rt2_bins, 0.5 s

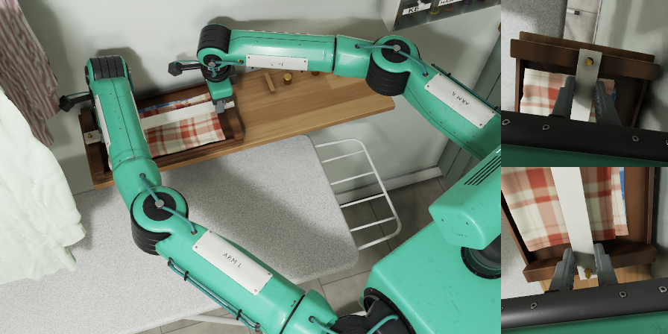R 739 65 1025, 2 2 -100, 94 -34 1, 25. L 829 325 1024, 8 21 -97, 94 -33 0, 25. Base. Camera -41 532 2311, 40 -29 -87, -59 -81 0

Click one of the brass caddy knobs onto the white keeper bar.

0 129 128 132 127 130 131 169 128 127 132 128 128 128 169 128 128 128
